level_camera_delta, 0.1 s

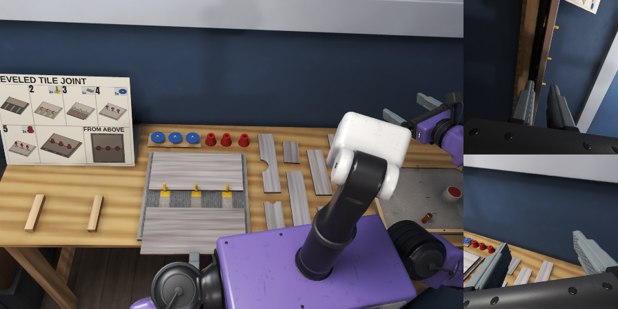R 487 655 703, -33 29 90, 89 -21 40, 94. L -45 1024 435, -2 0 100, 0 -100 0, 22. Base. Camera 1048, 5 78 62, 100 -6 0

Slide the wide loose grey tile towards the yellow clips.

L501488496500500500500
